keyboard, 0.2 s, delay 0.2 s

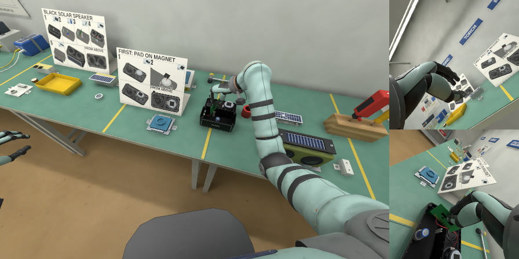R 95 429 444, -7 100 5, -84 -8 53, 0, tips 13 34 103, 17 42 105, 4 42 105. L -500 381 218, 14 57 81, -10 82 -57, 23, tips 13 -21 105, 20 -57 106, 6 -57 106. Base. Head -8 47. Camera 553, 2 81 58, 100 -2 0

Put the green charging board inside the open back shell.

R> f4 L> x1
